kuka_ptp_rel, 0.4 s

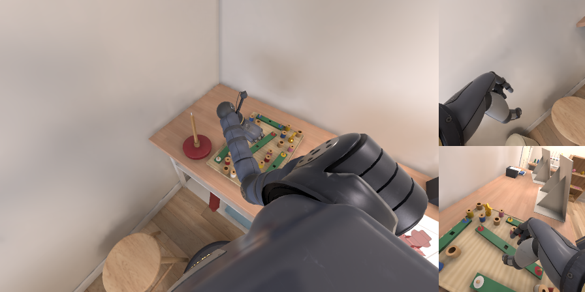R joints 18 6 22 85 -47 -115 134, 395 -507 107, 11 -42 -90, -97 -26 0, 27, tips 15 18 124, 15 76 126, 6 43 74, -10 40 66, -21 39 60. L joints 62 109 -110 135 -21 -27 102, 341 405 202, 26 0 -97, -97 0 -26, 26, tips 15 -18 124, 15 -75 126, 7 -44 74, -10 -40 66, -22 -39 60. Torso joints 825. Base. Head -40 54. Camera 106 -47 727, 45 -38 -81, -64 -77 0

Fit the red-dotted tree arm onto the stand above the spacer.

R: PTP_REL {A1 4.86, A2 0.42, A3 6.73, A4 -13.64, A5 -0.01, A6 1.97, A7 13.03}
R: GRIP(26.3)
L: PTP_REL {A1 0.09, A2 0.11, A3 -0.14, A4 -0.04, A5 -0.21, A6 0.13, A7 0.15}
